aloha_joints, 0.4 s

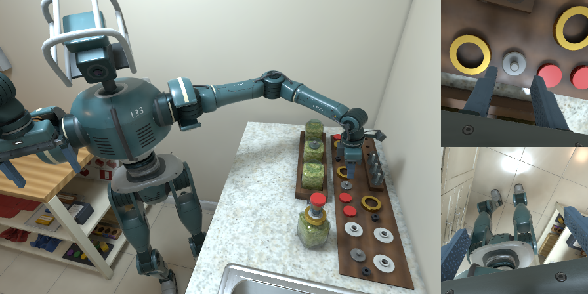R joints 145 40 -103 110 -44 98 -112, 321 -147 395, 0 0 -100, 0 -100 0, 110. L joints 84 92 -94 66 -89 74 31, 329 710 89, 7 10 -99, 84 -55 1, 40. Torso joints 485. Base. Camera 855 146 761, -77 16 -61, 29 95 -11
[1.462, 1.612, -1.646, 1.158, -1.551, 1.295, 0.547, 0.37, 2.525, 0.706, -1.806, 1.922, -0.766, 1.714, -1.954, 1.00, 0.485, 0.000, 0.000, 0.000]

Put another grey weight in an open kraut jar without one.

[1.455, 1.599, -1.651, 1.141, -1.546, 1.285, 0.538, 0.37, 2.525, 0.705, -1.806, 1.921, -0.765, 1.715, -1.954, 1.00, 0.485, 0.000, 0.000, 0.000]
